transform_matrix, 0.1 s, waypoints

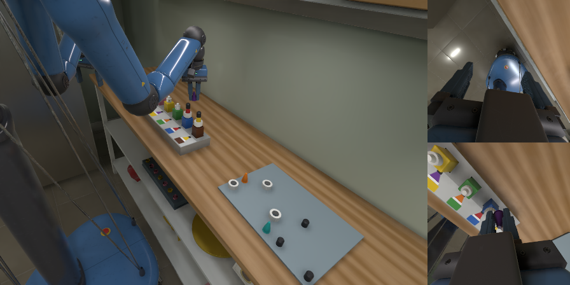R 510 4 166, 7 3 -100, 87 -50 4, 18. L 227 450 116, 3 4 -100, 66 -75 -1, 94. Base. Camera 9 -704 555, 55 61 -57, 78 -61 10
right matrix: 0.497 0.865 0.065 0.510 0.866 -0.500 0.028 0.004 0.057 0.043 -0.997 0.166; gripper: 0.018
left matrix: 0.754 0.656 0.025 0.227 0.656 -0.754 0.035 0.450 0.042 -0.010 -0.999 0.116; gripper: 0.094
base: 0.000 0.000 0.000

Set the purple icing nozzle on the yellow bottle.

right matrix: 0.355 0.935 0.010 0.494 0.935 -0.356 0.011 0.079 0.014 0.005 -1.000 0.154; gripper: 0.014
left matrix: 0.754 0.656 0.025 0.227 0.656 -0.754 0.036 0.449 0.042 -0.010 -0.999 0.116
